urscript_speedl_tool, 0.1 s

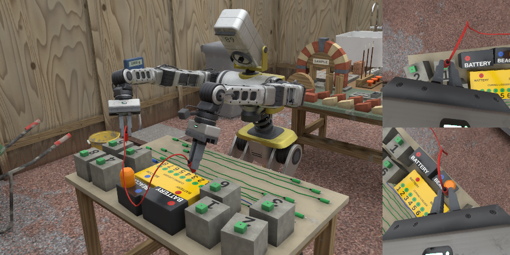R -256 464 1210, 6 84 -53, -97 -7 -22, 13. L -19 466 946, -31 90 -29, -46 12 88, 13. Base. Camera 724, -2 35 94, 100 5 0

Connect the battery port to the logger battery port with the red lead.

speedl(in_tool([0.134, -0.127, 0.135, 0.00, 0.36, 0.17]), a=5) # right
rq_move(255) # right
speedl(in_tool([0.029, 0.115, 0.041, -0.07, 0.10, -0.34]), a=5) # left
rq_move(255) # left
set_base([0.000, 0.000, 0.00])
